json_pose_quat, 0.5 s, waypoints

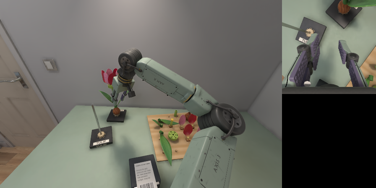R 665 250 274, 19 39 -90, 79 -60 -10, 37. Base. Head 14 31. Camera 243 22 590, 83 21 -52, 24 -97 0
{"arm": {"position": [0.665, 0.250, 0.274], "rotation": [0.138, -0.878, -0.425, -0.173], "gripper": 0.037}, "base": [0.000, 0.000, 0.000], "head": [0.244, 0.549]}

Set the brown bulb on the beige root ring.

{"arm": {"position": [0.750, 0.091, 0.219], "rotation": [0.060, -0.955, -0.232, -0.172]}, "head": [0.242, 0.549]}
